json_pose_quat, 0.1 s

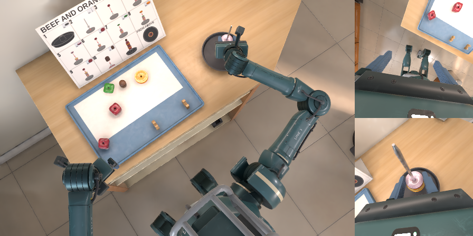R 470 -549 974, 52 -52 -68, -71 -71 1, 44. L 399 120 1166, 0 0 -100, 0 -100 0, 110. Base. Camera 210 3 2153, 15 -17 -97, -73 -69 0
{"right": {"position": [0.470, -0.549, 0.974], "rotation": [0.156, 0.847, -0.348, 0.371], "gripper": 0.044}, "left": {"position": [0.399, 0.120, 1.166], "rotation": [0.000, 1.000, 0.000, 0.001], "gripper": 0.110}, "base": [0.000, 0.000, 0.000]}

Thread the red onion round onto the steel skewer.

{"right": {"position": [0.469, -0.548, 0.966], "rotation": [0.155, 0.848, -0.349, 0.367], "gripper": 0.040}}
